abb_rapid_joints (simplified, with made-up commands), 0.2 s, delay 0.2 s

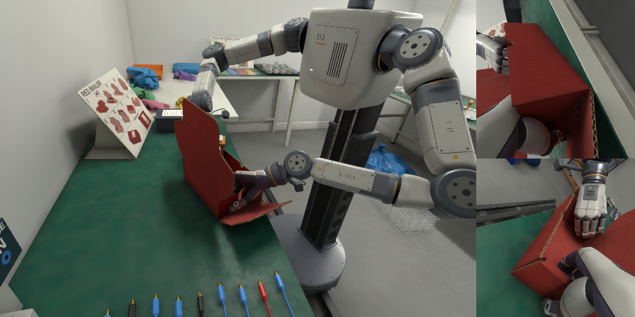R joints 64 44 -92 99 86 -39 -51, 496 -94 22, 21 -1 -98, -7 100 -2, 30, tips 15 25 125, 21 70 125, 4 69 126, -12 69 122, -28 72 109. L joints 24 44 -61 114 4 -38 -21, 514 114 23, 77 17 -62, -16 98 7, 0, tips 14 -41 123, 20 -53 125, 3 -51 125, -12 -50 120, -26 -50 108. Torso joints 730. Base. Camera 773 556 496, -45 -73 -52, -87 49 6
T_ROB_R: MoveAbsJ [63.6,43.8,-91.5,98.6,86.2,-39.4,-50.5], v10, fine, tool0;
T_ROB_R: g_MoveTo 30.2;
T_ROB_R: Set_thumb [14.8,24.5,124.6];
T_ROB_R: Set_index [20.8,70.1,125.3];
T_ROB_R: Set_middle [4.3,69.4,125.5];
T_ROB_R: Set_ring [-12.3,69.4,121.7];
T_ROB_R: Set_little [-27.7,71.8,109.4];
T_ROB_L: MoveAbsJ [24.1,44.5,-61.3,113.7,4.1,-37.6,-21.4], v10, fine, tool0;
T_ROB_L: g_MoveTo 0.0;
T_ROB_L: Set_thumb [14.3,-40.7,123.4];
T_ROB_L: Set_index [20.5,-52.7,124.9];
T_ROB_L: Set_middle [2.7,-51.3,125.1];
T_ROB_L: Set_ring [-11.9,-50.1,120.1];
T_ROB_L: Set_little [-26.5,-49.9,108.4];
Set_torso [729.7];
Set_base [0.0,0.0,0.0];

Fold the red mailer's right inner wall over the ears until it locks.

T_ROB_R: MoveAbsJ [61.1,45.3,-88.9,97.1,94.2,-38.3,-59.9], v60, fine, tool0;
T_ROB_R: g_MoveTo 0.0;
T_ROB_R: Set_thumb [17.8,56.9,112.9];
T_ROB_R: Set_index [20.9,53.5,121.2];
T_ROB_R: Set_middle [4.3,59.5,122.0];
T_ROB_R: Set_ring [-12.3,62.1,120.8];
T_ROB_R: Set_little [-27.6,65.3,109.4];
T_ROB_L: MoveAbsJ [23.2,44.2,-61.0,112.8,2.6,-36.7,-21.1], v30, fine, tool0;
T_ROB_L: Set_thumb [18.4,-76.7,103.4];
T_ROB_L: Set_index [19.3,-31.8,114.0];
T_ROB_L: Set_middle [4.7,-37.3,116.1];
T_ROB_L: Set_ring [-10.9,-45.1,117.1];
T_ROB_L: Set_little [-26.4,-49.9,108.3];
Set_base [0.1,0.1,0.0];
